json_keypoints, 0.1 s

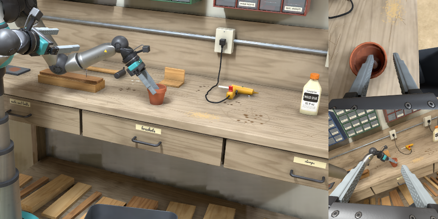R 385 -81 354, 12 98 -14, 90 -17 -40, 80. L 484 399 70, 64 11 -76, 18 -98 1, 42. Camera 1138 -1207 661, -33 87 -36, 93 37 5
{"right": {"points": [370.0, -198.9, 370.4, 339.6, -72.6, 373.8, 429.5, -89.4, 333.4]}, "left": {"points": [406.5, 386.1, 160.6, 489.1, 368.9, 69.8, 478.1, 429.9, 69.4]}}

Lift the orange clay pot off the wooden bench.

{"right": {"points": [369.9, -199.0, 370.4, 339.5, -72.6, 373.8, 429.4, -89.4, 333.5]}, "left": {"points": [411.4, 385.9, 149.4, 494.2, 368.8, 58.8, 483.2, 429.8, 58.4]}}
